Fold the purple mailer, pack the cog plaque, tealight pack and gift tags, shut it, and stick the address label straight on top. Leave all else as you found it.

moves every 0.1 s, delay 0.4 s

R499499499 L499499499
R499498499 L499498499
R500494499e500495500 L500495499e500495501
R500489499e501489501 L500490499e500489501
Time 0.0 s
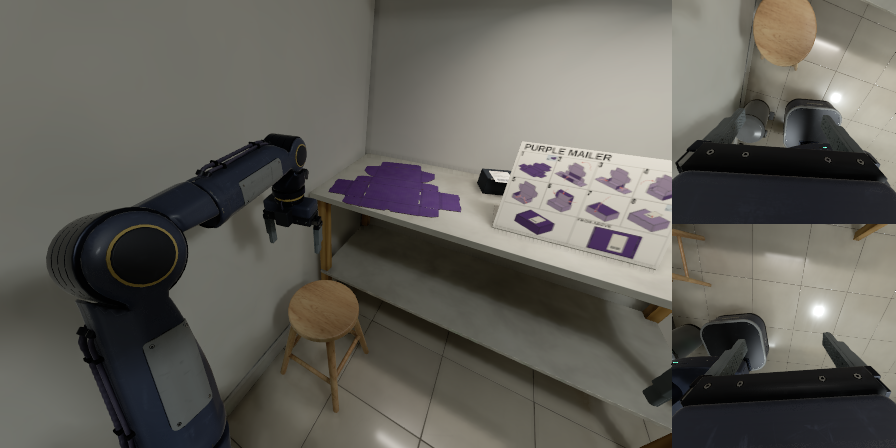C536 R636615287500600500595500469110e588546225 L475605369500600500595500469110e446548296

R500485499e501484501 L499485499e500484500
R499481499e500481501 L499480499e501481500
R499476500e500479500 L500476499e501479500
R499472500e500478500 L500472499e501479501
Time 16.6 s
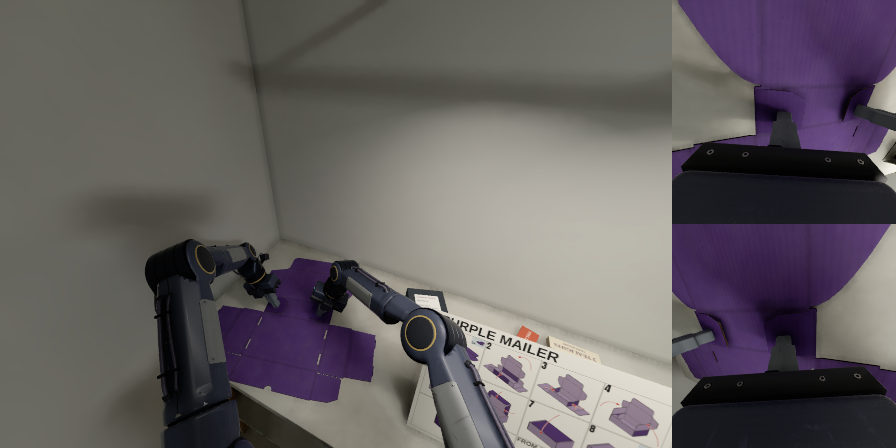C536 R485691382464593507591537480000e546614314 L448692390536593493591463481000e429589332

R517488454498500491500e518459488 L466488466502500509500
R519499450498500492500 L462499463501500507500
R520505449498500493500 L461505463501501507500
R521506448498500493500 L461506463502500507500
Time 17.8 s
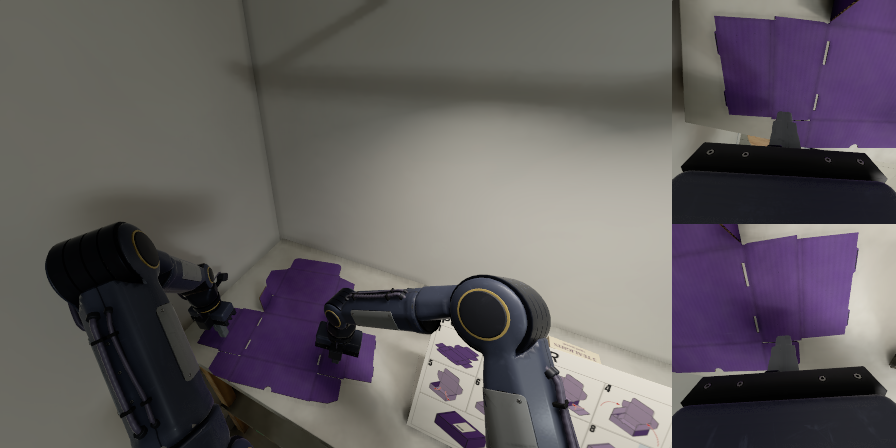C536 R502682336494600502598507479000e554574298 L414682354506600498598494479000e425563307

R502504495 L499504496
hold
hold
hold
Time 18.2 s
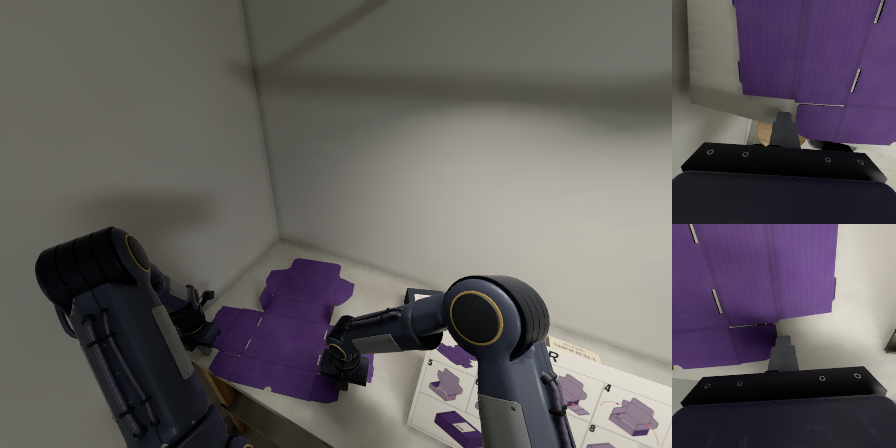C536 R506690324500600500598500479000e551572297 L405690346501600500598499479000e422565307

R502504499500499500500 L501503497
R502507499 L502507494500499501500
R499506499 L505505494
R495502500e498505503 L507501497
R493500501e497505503 L509499497
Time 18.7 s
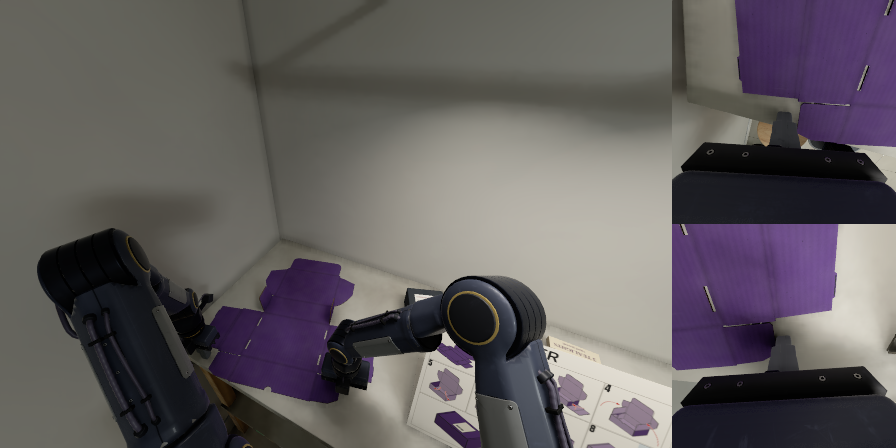C536 R507692323500600500598500479000e550573297 L405692345501600500598499479000e421566308

R493498501e496503502 L509498497
R494492500500499499500e496499499 L506493498501500501500
R494485500500499498500e497495496 L506486498501500502500
R493481501500500498500 L508482497500500502500
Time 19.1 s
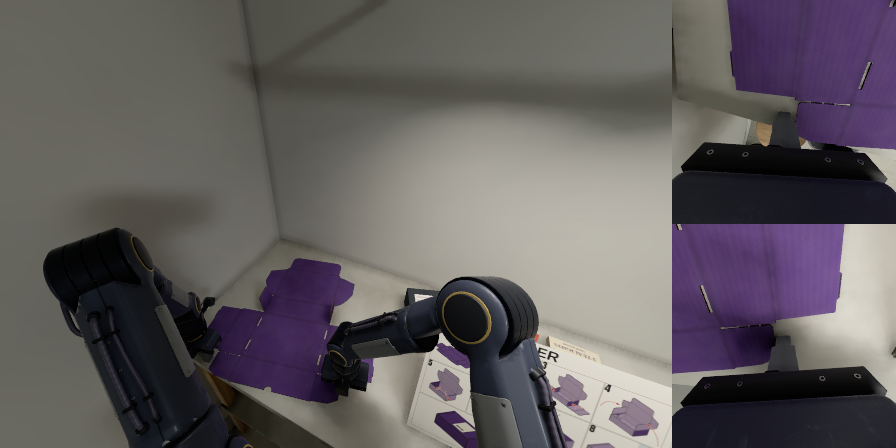C536 R506694323500600500598500480000e549574298 L406694344500600500598500480000e422566309

R491481501500500498500 L509482497500500502500
R490483501500500498500 L510484497500500502500
R490485501 L510486497500500501500
R499492499501500502500 L501493499500500498500
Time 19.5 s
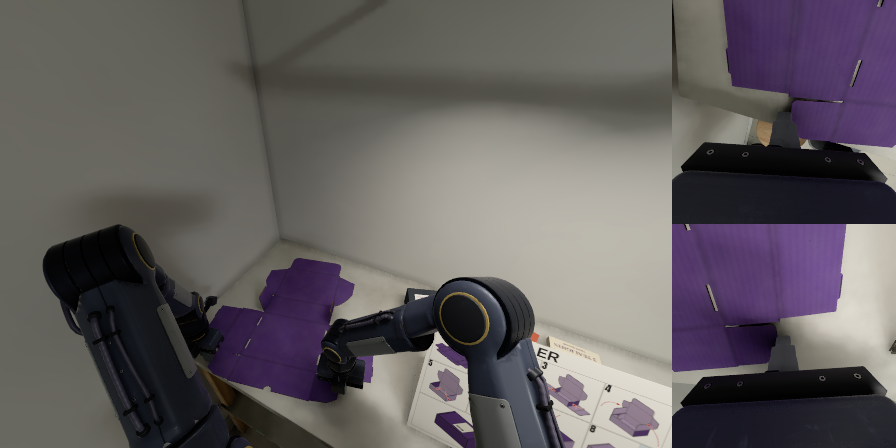C536 R505691324503600499598497480000e548574298 L408691343497600501598503480000e425564308

R509502497501500504500 L491502501499500496500
R513512497501500505500 L488513502499500495500
R510518498501500505500 L492519501499500495500
R504519498501500503500 L497519500
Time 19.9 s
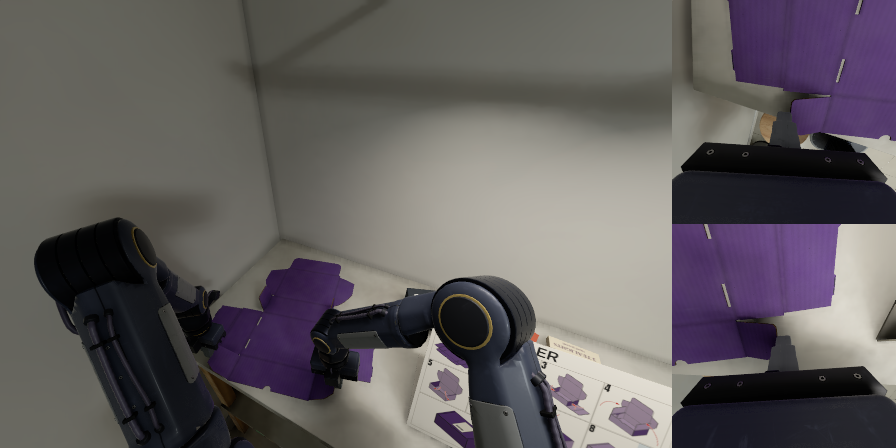C536 R502684324507600498598492480000e546572296 L410684343493600501598507480000e429559304

R499516499 L502514499
R495507500 L506506498
R493498501501500501500 L508498497
R491488501501500504500 L510488497500500497500
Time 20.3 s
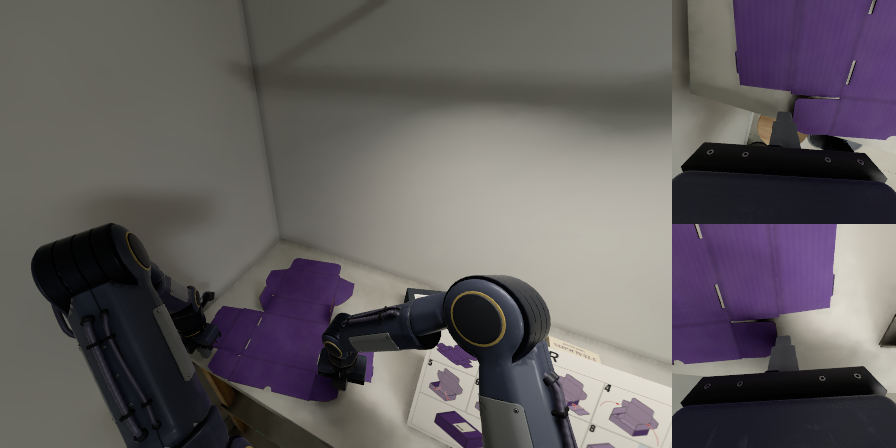C536 R506688324501600499598499480000e550572297 L407689344499600499598500480000e424563306

R486481502502500508500 L515482496499500493500
R480481503503500511500 L521481494498500489500
R475485504503500512500 L526485493497500487500
R469489505503500513500 L531492492497500487500
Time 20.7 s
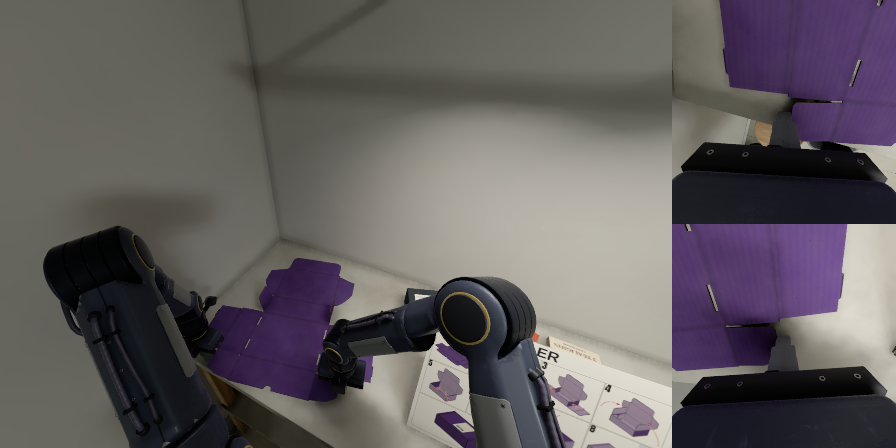C536 R505692324500600500598500480000e548574298 L408692343500600500598500480000e423565308

R465494506503500513500 L534497492497500488500
R472496506503500511500e504509506 L528495493498500489500
R475497505502500510500 L528497493498500490500
R476501504502500509500 L527500493498500491500
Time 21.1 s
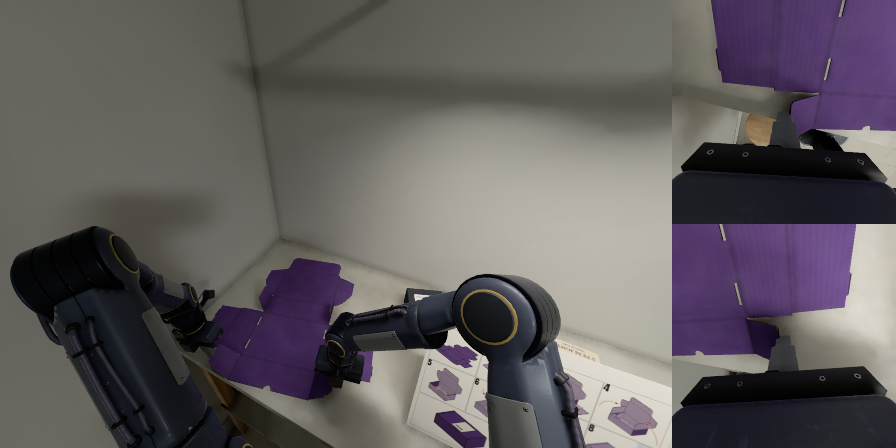C536 R499685326489599502597511480000e553571297 L413684343511599498597488480000e422561303

R476504504502500508500 L525504494498500492500
R478509503502500506500 L522510493498500494500
R481514503501500505500 L520515494499500495500
R486518502 L515518495
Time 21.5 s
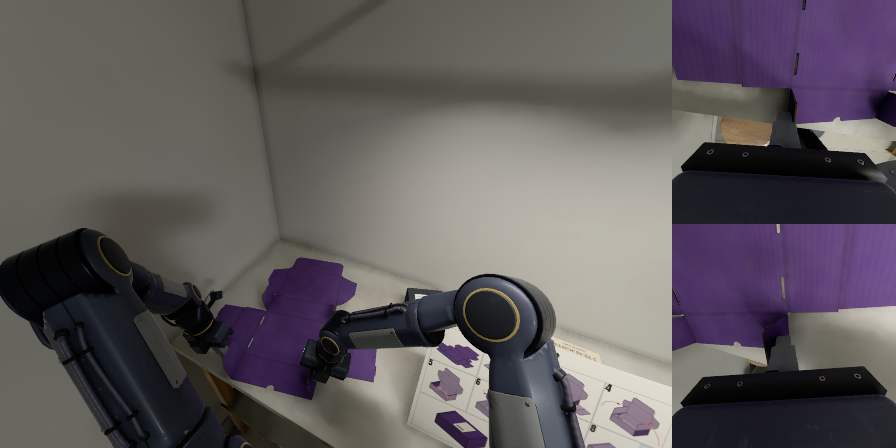C536 R487683328473596505594528481000e555574298 L426683340527596494594472481000e421561301

R491519501 L511519496
R495512500 L506512498
R499504499501500499500 L503501499501500501500
R497488499504501494500 L504480499504499505500
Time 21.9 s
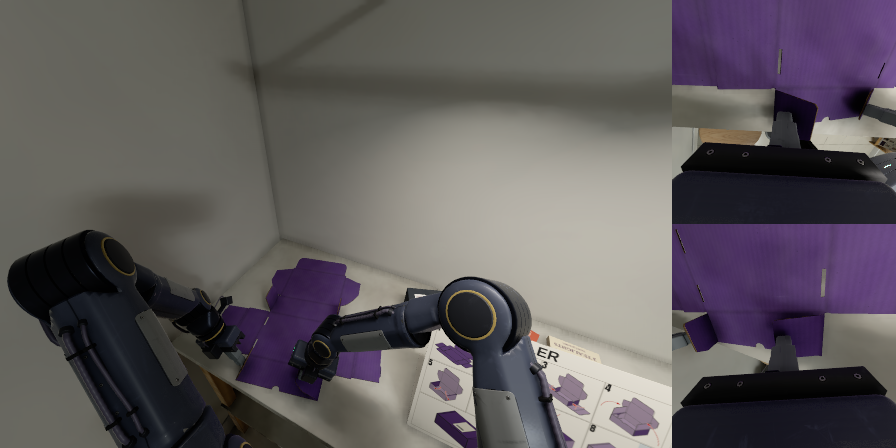C536 R477687329464593507591536481000e551579302 L435687338536593492591463481000e419564304

R496470500507503489500 L504459498508499509540
R498457500509504486500 L497451495511498512500
R503457501509504485540e476469468 L488456493512498514500
R513470504508503485500 L475472493511498513500
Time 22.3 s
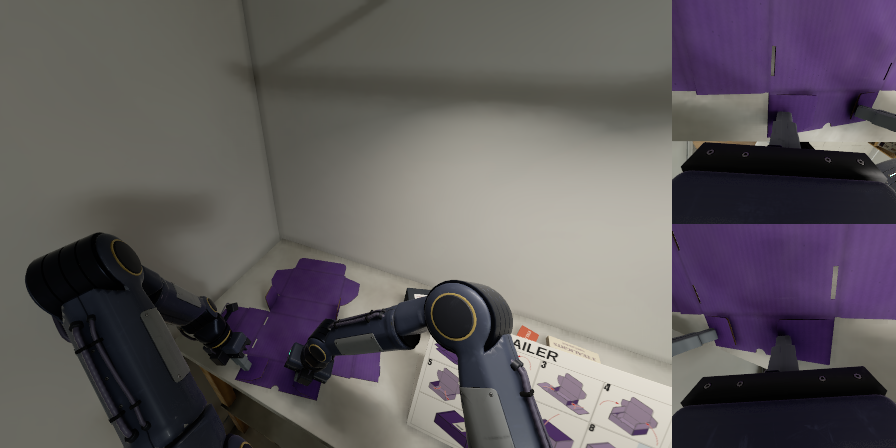C536 R474691330464593508591537482000e547582303 L438692337536593493591463481000e418567307

R523482508508503485500 L468484493510499512500
R528490508508503486500 L474493494507499508500
R527492507508503488500 L485496496504500505500
R520495505505502492500 L494498498
